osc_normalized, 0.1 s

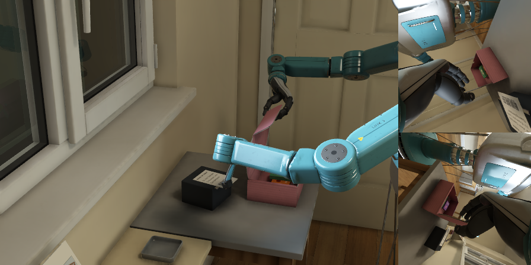R 547 -227 173, 40 76 -52, -88 47 0, 28, tips 15 25 124, 21 68 126, 4 68 125. L 545 145 173, 41 -75 -52, 88 48 0, 28, tips 15 -25 124, 21 -68 125, 4 -68 125. Base. Camera 255 1615 890, 26 -88 -39, -96 -28 0

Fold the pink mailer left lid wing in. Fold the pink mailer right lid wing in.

[-0.020, 0.036, -0.001, 0.002, 0.000, -0.013, 0.48, 0.000, 0.000, 0.000, 0.000, -0.025, -0.006, 0.000, -0.009, 0.000, 0.000, -0.045, 0.000, 0.001, -0.001, -0.028, 0.48, 0.001, -0.009, 0.000, 0.000, 0.014, 0.000, -0.003, 0.012, 0.001, 0.000, 0.000, 0.000]
